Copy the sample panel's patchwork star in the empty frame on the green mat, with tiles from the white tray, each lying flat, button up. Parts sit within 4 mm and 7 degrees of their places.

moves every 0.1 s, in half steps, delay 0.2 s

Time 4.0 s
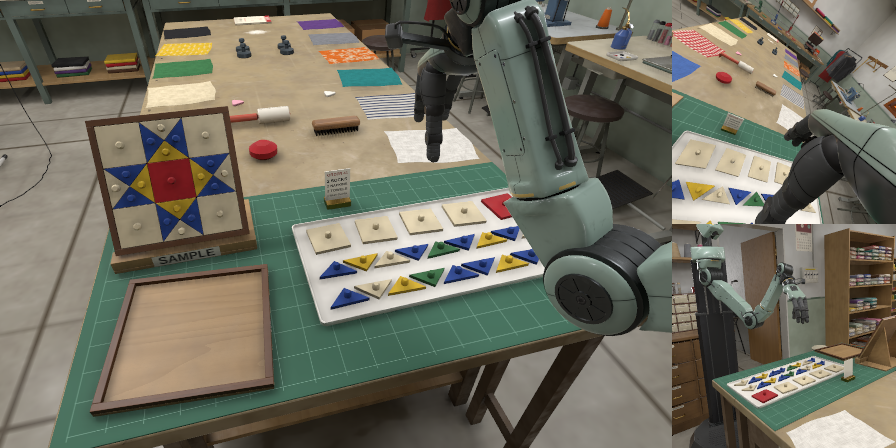C538 R541574405500600500506500600115t519487648i527625649m505626650r484626645e577581329

hold
B500500503
B500500511
B500500522
B500500532
R497500497 B500500541
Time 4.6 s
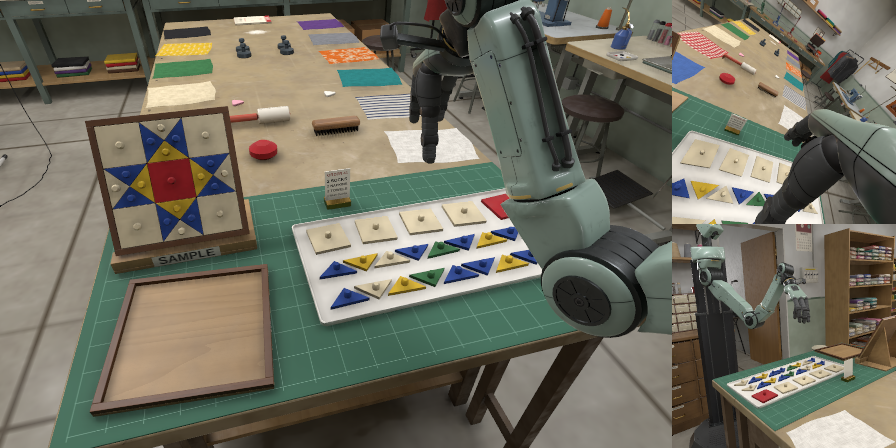C538 R537574403500600500504500600115t519487648i527625649m505626650r484626645e576581328

B500500549
B500500555
R498500500 B500500559
B500500561
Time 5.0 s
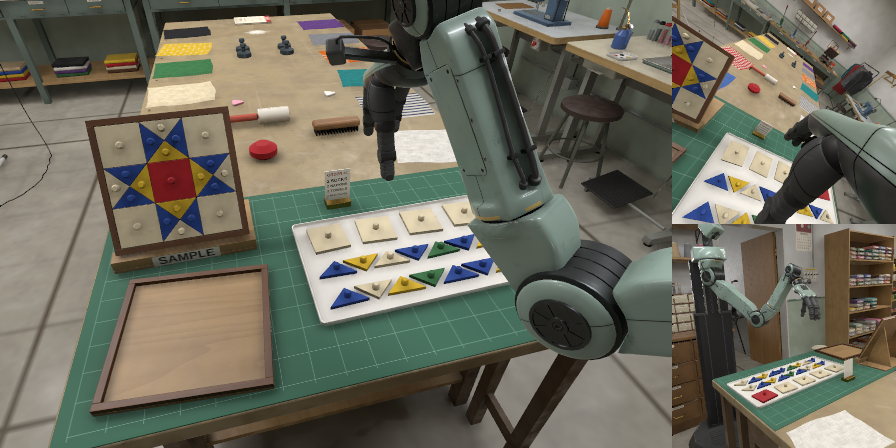C538 R516574390500600500490500600115t519487648i527625649m505626650r484626645e566581322

B500500561
B500500559
B500500555
B500500549
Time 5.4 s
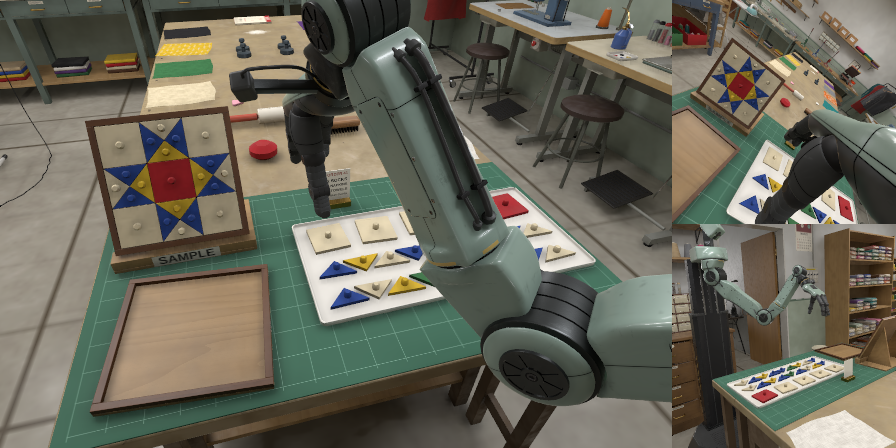C538 R491574367500600500472500596115t519487648i527625649m505626650r484626645e553581310

B500500542
B500500534
R503500503 B500500524
B500500513
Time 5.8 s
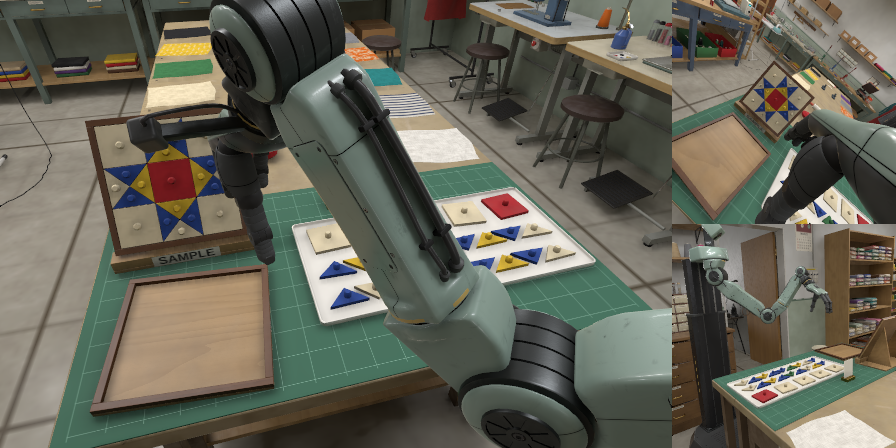C538 R475574347500600500458500591115t519487648i527625649m505626650r484626645e544581298

R503498503 B502500506
B507500511
B514500523
R496502501 B521501536
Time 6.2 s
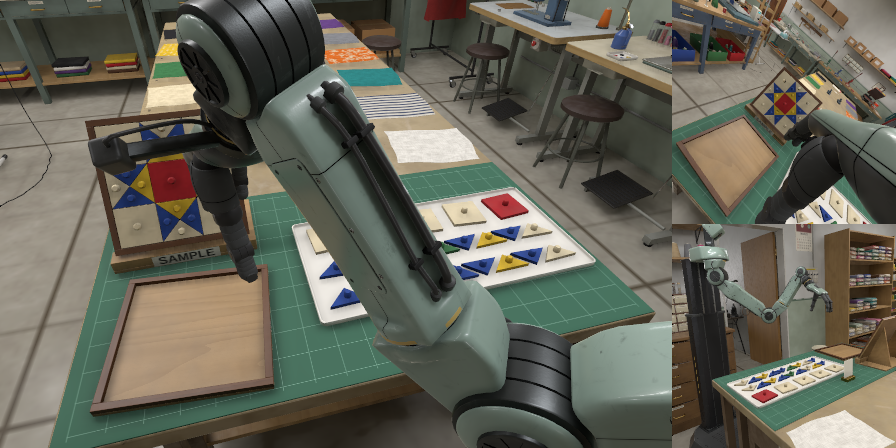C538 R471574342500600500455500589115t519487648i527625649m505626650r484626645e542581295

R494504501 B528501547
B532501552
B533502556
R500500498 B532502556
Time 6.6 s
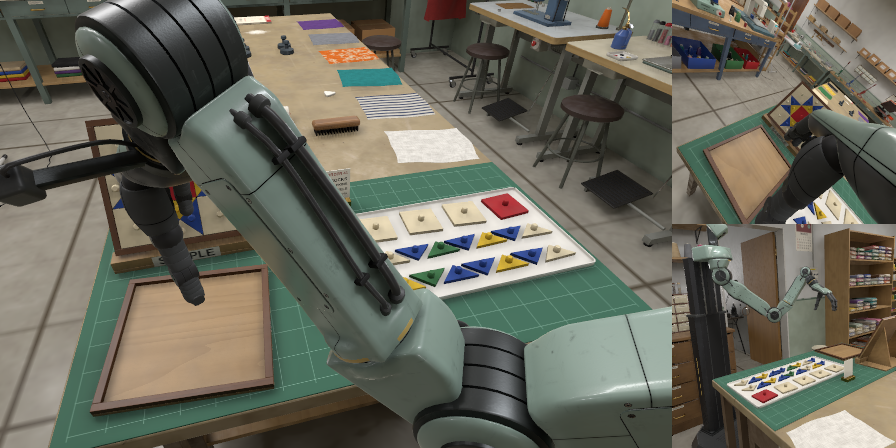C538 R455574331500600500444500583115t519487648i527625649m505626650r484626645e533581294

B531502551
B527501543
R501500502 B520501533
B513500522
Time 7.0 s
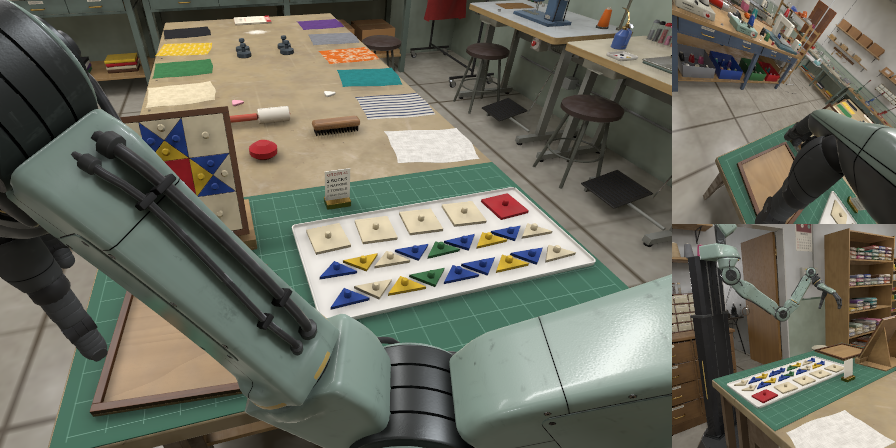C538 R436574314500600500431500572115t519487648i527625649m505626650r484626645e518581290

hold
R504496501
hold
hold
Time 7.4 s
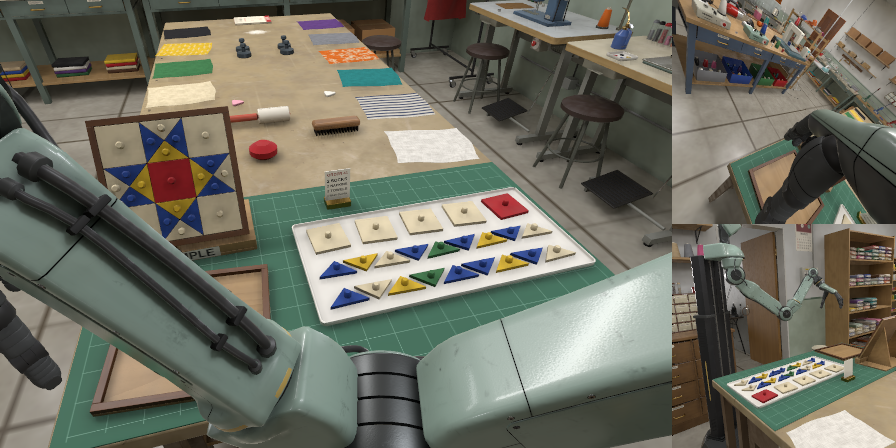C538 R431574309500600500427500569115t519487648i527625649m505626650r484626645e512581288

hold
hold
hold
hold
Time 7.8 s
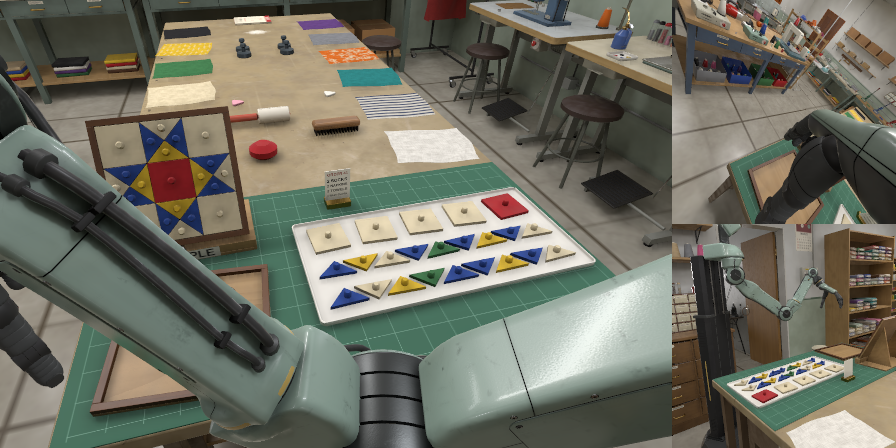C538 R431574309500600500427500569115t519487648i527625649m505626650r484626645e513581288

Rm500499500
Ri498500500m500482500r500490501
Ri495500500m500452485r500456495
Ri493500499m502437458r502427464
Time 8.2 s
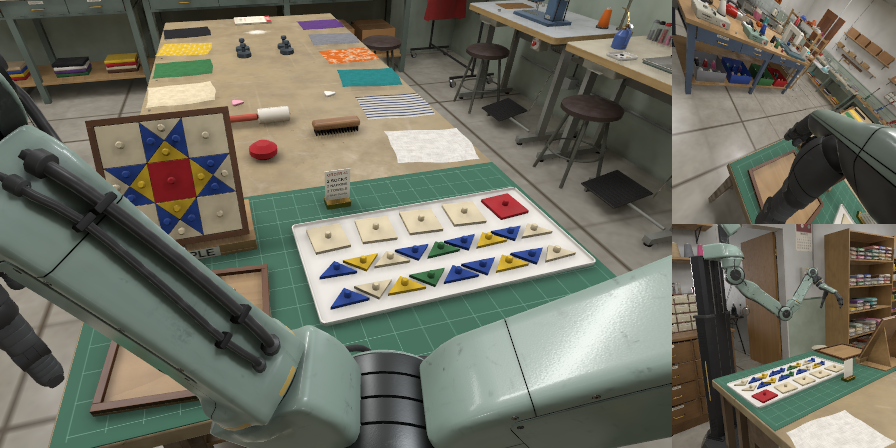C538 R431574309500600500427500569115t519487648i527625649m505624650r484626645e513581288

Rm503451445r503440441
Rm503478459r503472448
Rr501496472
Rm500499494r500500490
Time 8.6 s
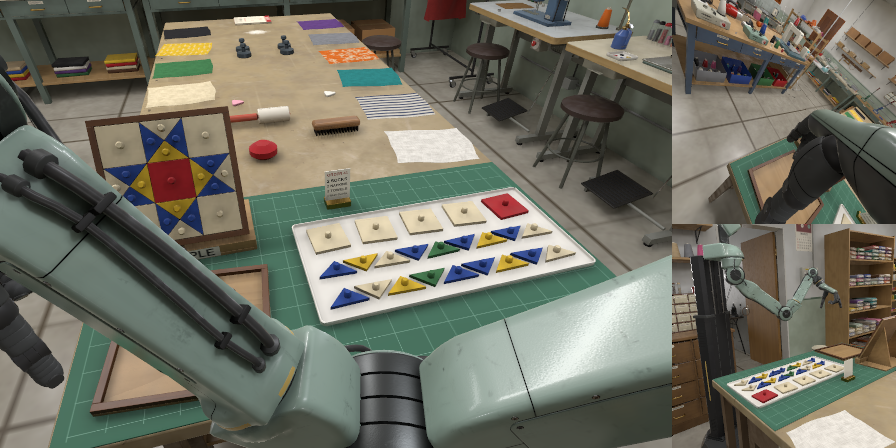C538 R431574309500600500427500569084t519487647i520625648m508555601r486549598e513581288

Rr500500495
R501500502t500502501i500492502
R507504512t500505501i500488502
R515510524t500508501i500487501
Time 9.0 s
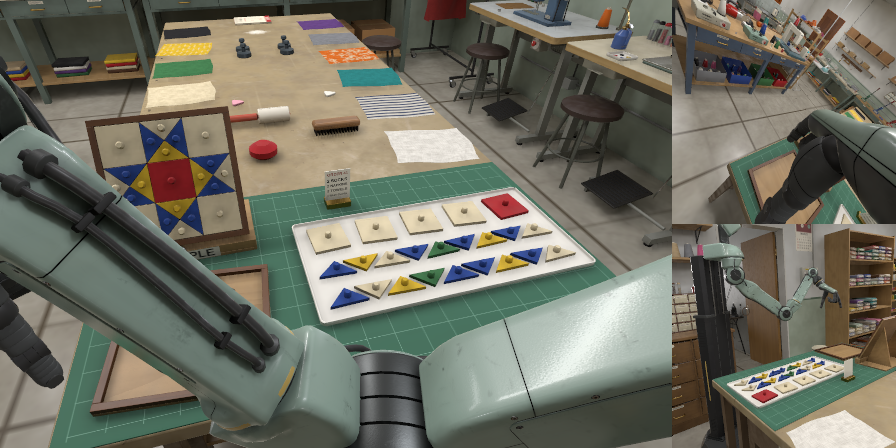C538 R431574309500600500427500569083t520487647i520625648m508553590r487548580e513581288

R521514534500498500500t500510501i500489500
R526516539t500509501i500490500
R528520546500498500500t500506500i500490500
R531522551t500504498i500490500
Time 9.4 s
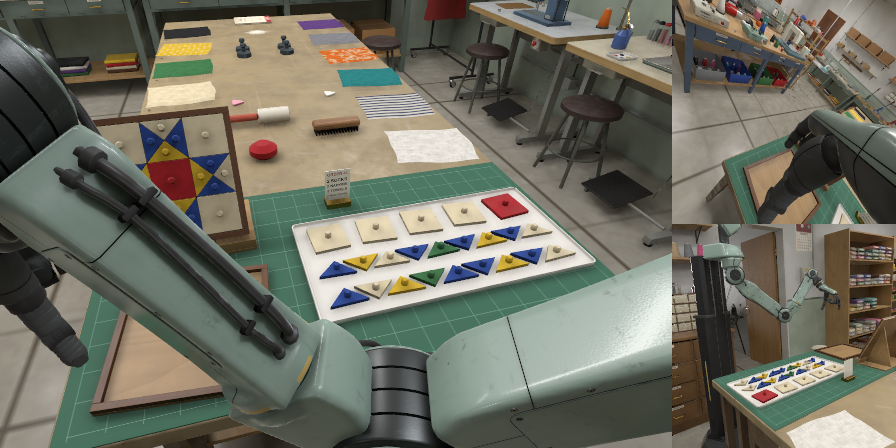C538 R434576315500600500427500568065t520496649i520608650m508553590r487548580e515583291

R536524556500498500500t499503498i499490500
R539526561500498500500t500506500i500489500
R540528565t500509500i500489500
R540526565500498500500t500511500i500489500
